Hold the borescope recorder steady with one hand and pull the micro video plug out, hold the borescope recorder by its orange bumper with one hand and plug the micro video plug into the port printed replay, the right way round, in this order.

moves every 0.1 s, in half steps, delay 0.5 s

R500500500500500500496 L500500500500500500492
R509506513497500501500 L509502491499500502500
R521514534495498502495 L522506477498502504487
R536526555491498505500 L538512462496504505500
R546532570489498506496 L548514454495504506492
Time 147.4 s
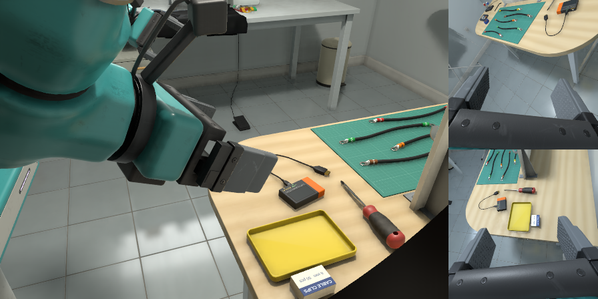C533 R501546321571552548554503416094 L465570480587540471451563440094

R553538580486498507500 L553516448494504508500
R553538580484498506496 L554516446494504508491
R553538580484500506500 L554518446492504507500
R554540578484502506496 L552520445492504507492
R552542577481502507500 L552520445494504508500
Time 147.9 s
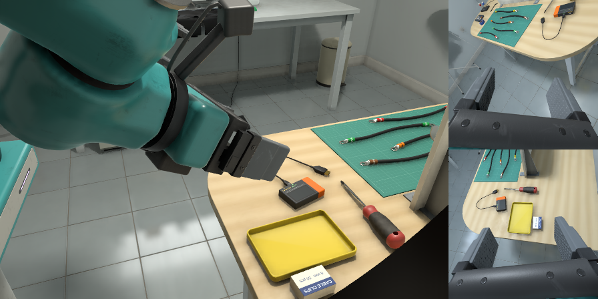C533 R507550330569556545555500416082 L471572474585542468448560440074

R551542575481502509500 L552520445494504508492
R551544575481504509500 L551520447494504508500
R551546575480506510500 L551522447492506507492
R551548575481506513500 L551524447491506509500
R550550572481506513500 L552526445492504512492
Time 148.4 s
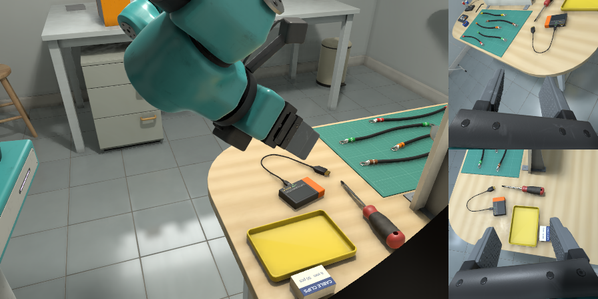C533 R521562352565566536555490417074 L486577459580546462441552438054

R546552570480508515500 L550524446493504510500
R546558570478508518500 L549526448491506509492
R544560567481508522500 L548530450490506511500
R541562563482510525500 L549532448490506513497
R535564558485508528500 L547534447490506513500
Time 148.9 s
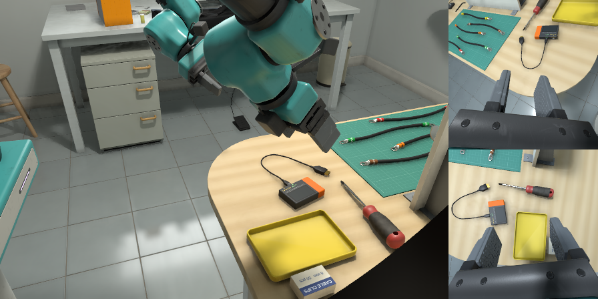C533 R535575373558579519553480418074 L501583444574550455434542438034

R528564549488508530500 L543536450490508513500
R522562539493506534500 L543540450489508515500
R513560533497504534500 L541544451489508515500
R511556523500502533500 L537548453488508516500
R505554518502502534500 L531552457485508517500
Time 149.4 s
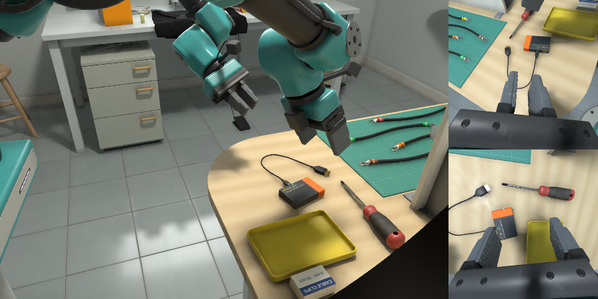C533 R547591392541591499551476418074 L515592430566553447427529438020

R501544512505500531500 L525550465486508516500
R498532504505500522500 L515538478490506513500
R497518501503500512500 L506524487494504508500
R497508501502500505500
hold
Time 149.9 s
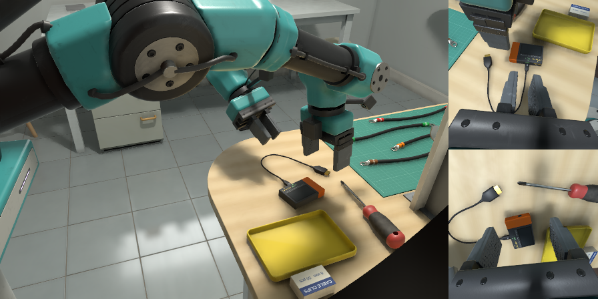C533 R552607401509599493554489416074 L526604417553555436419511442020

hold
R500502500 L501502498
R495510497 L505506494
R489520495 L509510485
R490528493 L512516479
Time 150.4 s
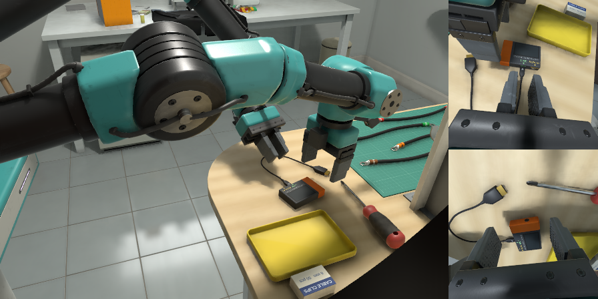C533 R551613402494600496554500416074 L529611412546555430416500445020

R494532495 L516520476
R496532498 L516522476
R498530499500498500494 L514524476
R498526499 L513524477
R500516500500500500494 L511524481
R500506500 L508518488
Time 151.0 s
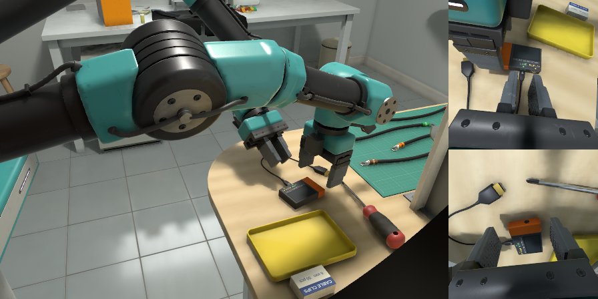C533 R550617401494600496554500416074 L530613409546555430416500445020

R500502500 L504510495
L501506498
hold
hold
R500500500500500500460
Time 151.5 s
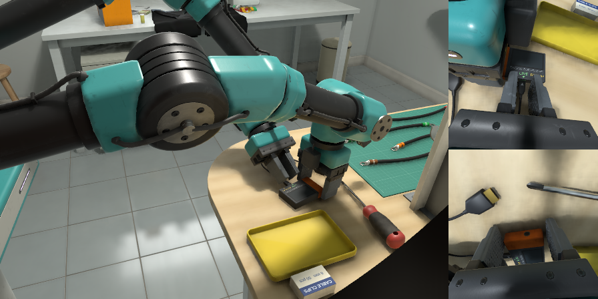C533 R549625401494600496555500417062 L534620403546555430416500445020

R500500500500500500460
R500500500500500500460
R500500500500500500490
R500500500500500500490
R500500500500500500490
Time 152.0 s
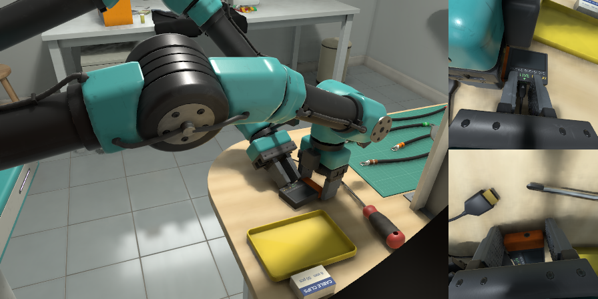C533 R549625401494600496555500416062 L535621402546555430416500445020

hold
hold
hold
hold
L500500500500500500481
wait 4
R501500498 L498500504
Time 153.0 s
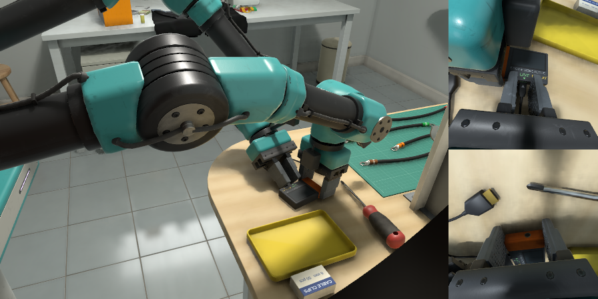C533 R549625401494600496555500416054 L535621402546555430416500445020

R502500496500498500500 L497500505502500501500
L494500508
L491500514
R504500497 L490500517
R501500498 L491500515500500500500
R498500504500502500500 L495500506
L498500504
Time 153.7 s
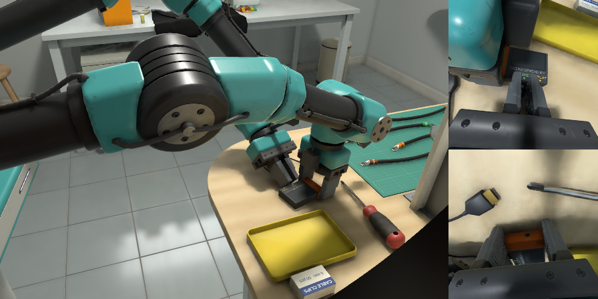C533 R549625401494600497555500416054 L534621402546555430416500445010

hold
hold
hold
L492500494
L484500488
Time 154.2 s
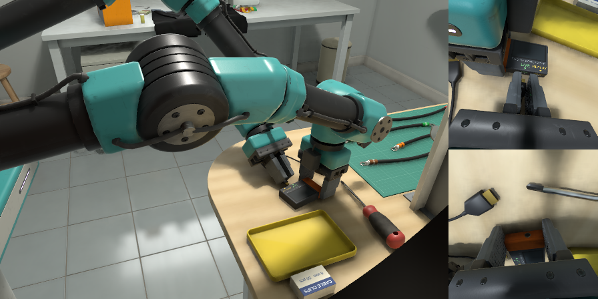C533 R549625401494600496555500416054 L532621405546555430416500445010

L483500485
L484500486
L489500486
L495498487
L501500489
L503500493
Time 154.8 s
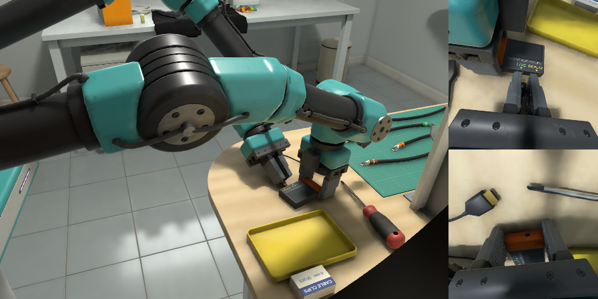C533 R549625401494600496555500416054 L531621404546555430416500445010

L503500495
L503500495
hold
hold
hold
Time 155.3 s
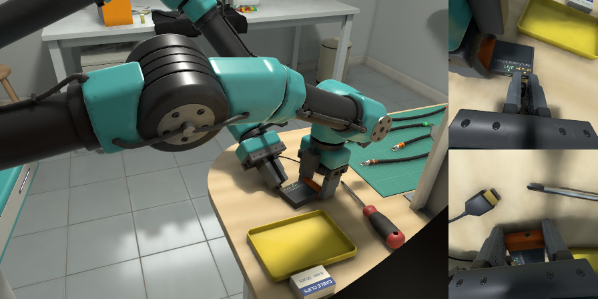C533 R549625401494600496555500416054 L528621401546555430416500445010

R496500503 L504500495498500499500
R496500505500504500500 L505500494
R495500506500506500500 L506500492496498498500
R494500508500508500500 L510500489
R493500510 L510500487
R492502512501508503500 L511500485497500496500
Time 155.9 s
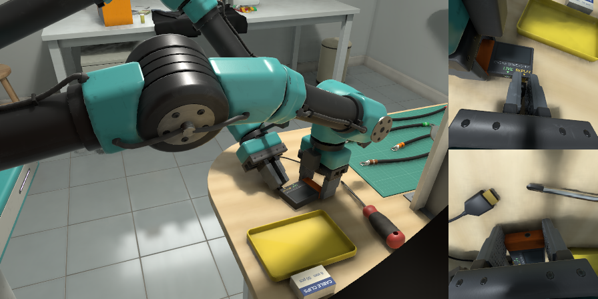C533 R549625401494600496555500417054 L529621400546555430416500445010

L510500487
hold
hold
hold
R492500507502506501500 L505500494498498499500
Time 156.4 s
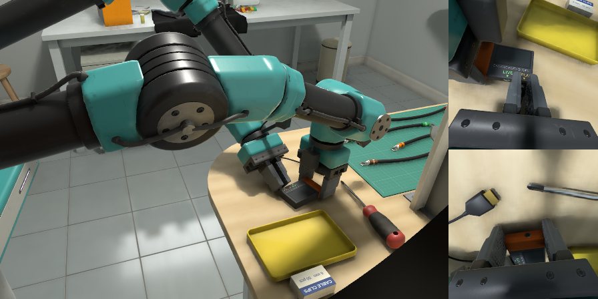C533 R549625401495600495555499416054 L530621399546554430417500445010

R496500505502504501500 L503500499500498500500
R498502499501502503500 L501500503502498501500
R500502496501500503500 L498500504
hold
R502500496500498500500
L500500504502500501500
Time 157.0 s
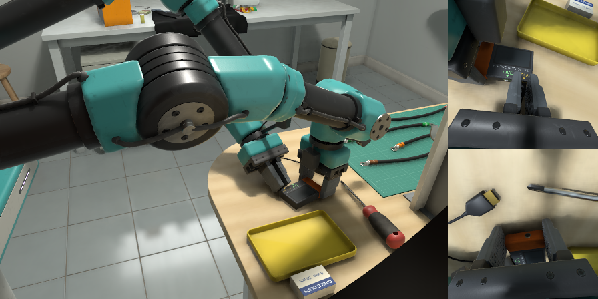C533 R549625401495600495555499417054 L530621399547554430417500444010

hold
hold
R501500498
R500500500500498500516 L501500503500500500512
hold
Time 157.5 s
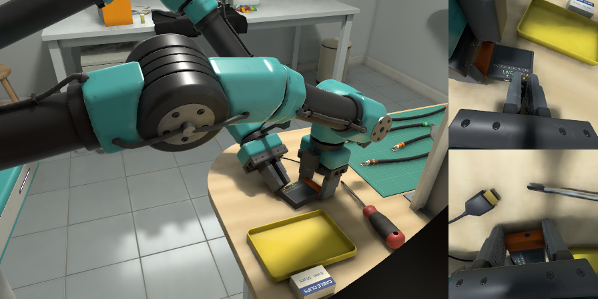C533 R549625401494600496555500416054 L529621399547554430417500444010

hold
hold
R500498500 L500498500
R500486500 L497488505
R501472498 L493478510
R505452494503500495500 L487464518
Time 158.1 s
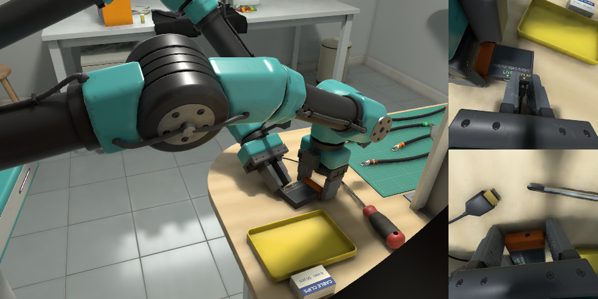C533 R549625401494600497555500416069 L530621399547555430417500444020

R510440487506500487500 L481454526
R518434480510500478500 L478450534
R523438475513500473500 L474456536500500500514
R526438473516502470500 L473458538
R526442473517500468500 L473462538500500500523
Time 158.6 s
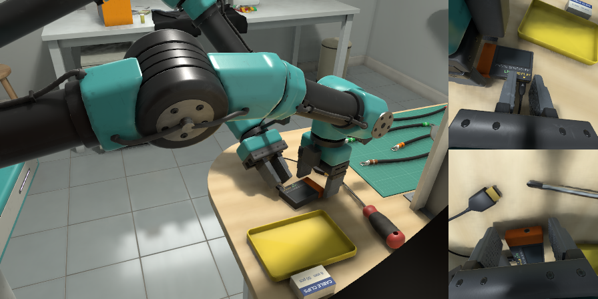C533 R549622401494600496555500417070 L529619400547555431417500444022

R523452475513500473500 L478470532
R515466483510500478500 L486478524
R509484491 L492488512
R504494497502500496500
hold
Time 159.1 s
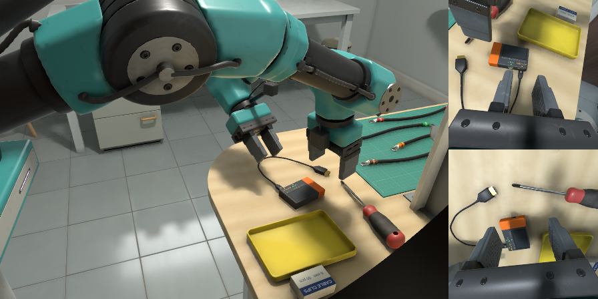C533 R554607396512599505555497416070 L523607408547555431417500444032

hold
hold
hold
hold
hold
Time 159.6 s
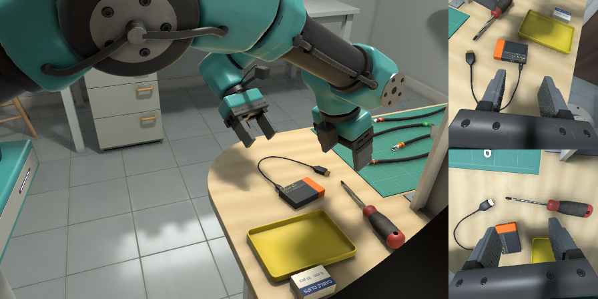C533 R558597391531594514554495416070 L519601415547555431417500444050

hold
hold
hold
hold
hold
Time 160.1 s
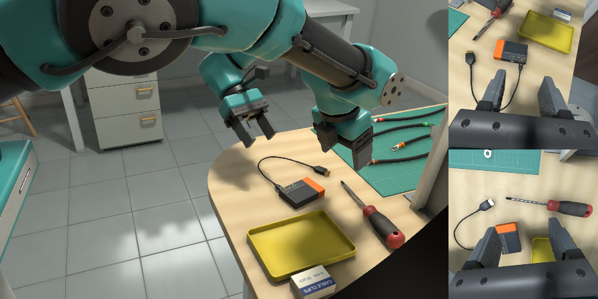C533 R558597391531594514554495416070 L519601415547555431417500444050

hold
hold
hold
hold
hold
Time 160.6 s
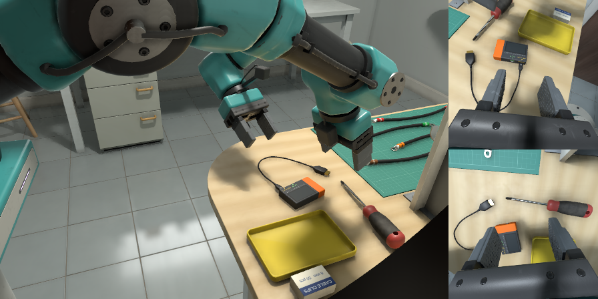C533 R558597391531594514554495416070 L519601415547555431417500444050

done
